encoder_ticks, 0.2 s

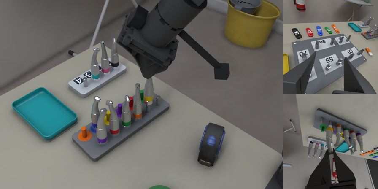R joints 15 -10 114 44 92 -16, 372 -231 135, 52 12 -84, -46 87 -17, 12. L joints -61 -3 138 60 26 77, 300 376 134, 73 -53 -43, -58 -82 4, 75. Camera 79 142 528, 46 -56 -69, -75 -66 2
2223,1929,3350,2545,3089,1870,12,1358,2011,3618,2726,2347,2920,75

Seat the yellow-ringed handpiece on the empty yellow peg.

2211,1962,3284,2578,3089,1872,2,1358,2011,3618,2726,2347,2920,75
